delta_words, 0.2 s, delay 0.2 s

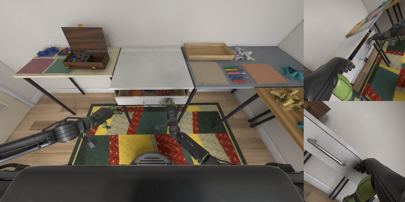R 116 672 405, -1 74 67, -2 -67 74, 85, tips 15 -3 125, 21 97 125, 4 97 126, -12 97 121, -27 96 107. L -209 528 239, 15 96 22, -56 27 -78, 83, tips 15 2 124, 21 -96 126, 4 -96 125, -12 -96 122, -28 -97 106. Base. Head 0 55. Camera 1363, 0 82 57, 100 0 0

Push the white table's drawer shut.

R down 1 away 27 tipaway 1 open 2t500501500i500502499m500501500r500500500l499501500 L right 0 close 1t500499500i500500500m500500500r500500500l500500500 E499500
